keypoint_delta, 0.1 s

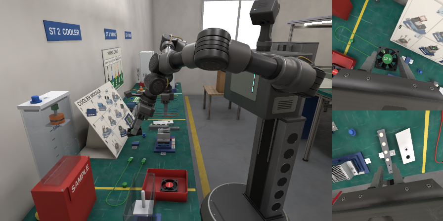R -6 397 1041, 0 100 1, 4 -1 100, 24. L -137 358 751, -43 90 -8, -14 2 99, 59. Base. Camera 506, 0 35 94, 100 1 0

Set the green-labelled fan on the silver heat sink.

R500500500500500500500500500 L545496530503498501494502519
